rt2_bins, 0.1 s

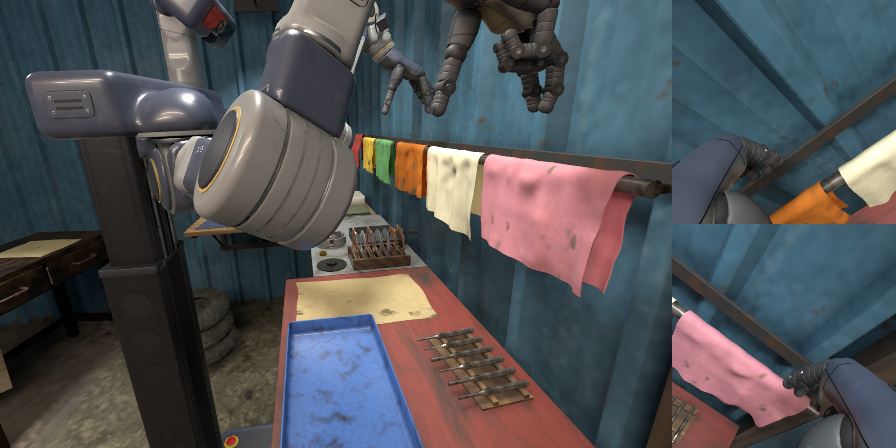R 456 -357 1307, 0 0 -100, 100 0 0, 96, tips 15 -12 123, 23 106 124, 6 106 125, -9 40 69, -22 39 62. L 521 115 1324, 0 0 -100, -100 0 0, 96, tips 15 12 123, 21 -106 124, 4 -106 125, -13 -107 122, -28 -104 102. Base. Camera 244 -713 1290, 9 95 -29, 99 -11 -5

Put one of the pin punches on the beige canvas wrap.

0 127 128 127 128 128 128 0 128 128 128 128 128 128 128 127 128 127 128 127 128 129 125 128 128 128 128 128 128 0 128 128 128 128 128 128 128 128 128 128 128 128 128 128 128 128 128 128
